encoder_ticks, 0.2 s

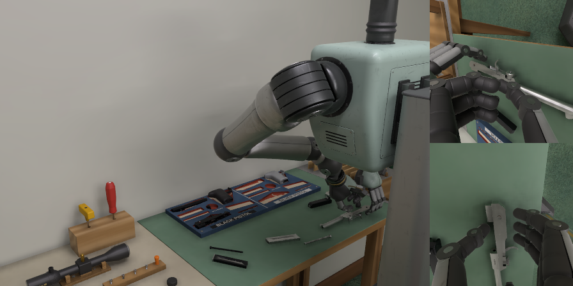R joints 73 78 -122 126 -49 -30 -52, 263 -366 28, 0 -2 -100, -100 -1 0, 36, tips 0 -27 145, 23 27 146, 0 26 146, -23 26 146. L joints 56 -3 -106 97 -37 -35 76, 256 -263 62, 0 -57 -82, 0 82 -57, 0, tips 0 0 145, 23 -11 108, 0 -11 108, -23 -11 109. Torso joints 889. Base. Camera -517 913 739, 75 -58 -32, -61 -79 0
2873,2933,654,3479,1491,1701,1452,36,0,-27,145,23,27,146,0,26,146,-23,26,146,2688,2019,843,3155,1622,1652,2913,0,0,0,145,23,-11,108,0,-11,108,-23,-11,109,889,0,0,2048

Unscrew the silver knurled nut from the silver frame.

2866,2928,653,3470,1503,1701,1446,36,0,-27,145,23,27,146,0,26,146,-23,26,146,2688,2019,843,3155,1623,1652,2913,0,0,0,145,23,-12,109,0,-12,108,-23,-12,109,889,0,0,2048
